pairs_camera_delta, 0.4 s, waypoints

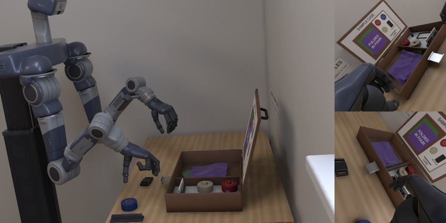R -92 221 1517, 11 96 25, 92 -19 33, 91, tips 15 -7 124, 24 100 125, 7 100 125, -10 40 66, -21 39 59. L -7 77 1816, 23 96 15, -76 9 64, 20, tips 15 -29 124, 21 -65 125, 4 -64 125, -12 -65 121, -27 -67 109. Base. Camera 696, -10 -96 -25

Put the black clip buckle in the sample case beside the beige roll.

R: position x=+3 y=+2 z=+99 rotation rx=-2.7 ry=-26.9 rz=-6.9 grip=+1 thumb thumb_x=+0 thumb_y=+0 thumb_z=+0 index index_x=+0 index_y=+0 index_z=+0 middle middle_x=+0 middle_y=+0 middle_z=+0 ring ring_x=+0 ring_y=+0 ring_z=+0 little little_x=+0 little_y=+0 little_z=-1 | L: rotation rx=+0.0 ry=+0.0 rz=+0.0 grip=+1 thumb thumb_x=+0 thumb_y=+1 thumb_z=+0 index index_x=+0 index_y=+0 index_z=+0 little little_x=+0 little_y=+0 little_z=+0 | base forward=+0 left=+0 turn_left=+0.0
